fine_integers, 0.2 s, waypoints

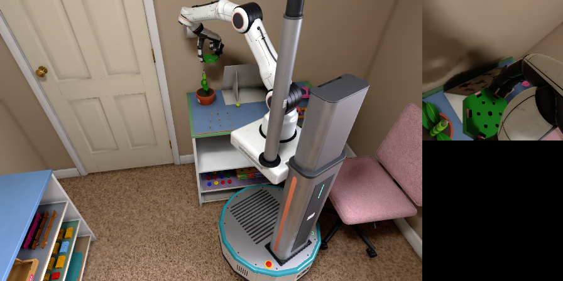R 715 -38 1100, -1 -1 -100, 5 -100 1, 89, tips 22 11 177, 33 122 178, 9 121 178, -15 61 80, -31 59 72. Base. Camera -574 730 1766, 64 -37 -67, -53 -85 -4
71486,-3805,110027,31347,777,-191,8897,2187,1139,17663,3346,12184,17802,906,12147,17799,-1467,6094,7957,-3130,5929,7242,0,0,0

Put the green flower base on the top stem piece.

75402,-2473,107515,31326,1734,63,7454,2253,2704,17582,3280,11404,17800,902,11273,17701,-1502,6144,7917,-3064,5920,7243,14,-2,1
